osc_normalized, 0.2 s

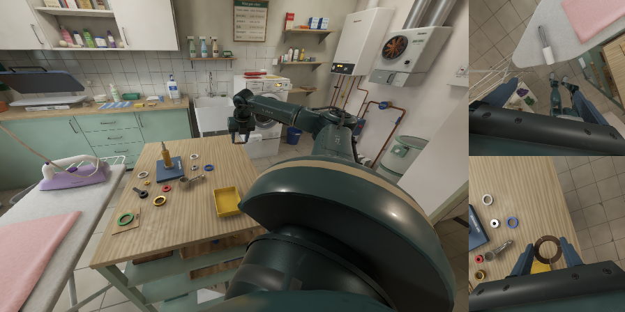R 395 -640 230, 20 -26 -94, -76 -65 1, 50. L 435 322 428, 0 0 -100, 0 -100 0, 110. Base. Head -58 33. Camera 76 -76 565, 44 -71 -55, -85 -53 0

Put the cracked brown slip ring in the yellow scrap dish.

[-0.027, 0.118, -0.112, 0.171, 0.217, 0.515, 0.23, 0.000, 0.000, 0.000, 0.000, 0.000, 0.000, -1.00, 0.000, 0.000, 0.000, 0.000, 0.000]
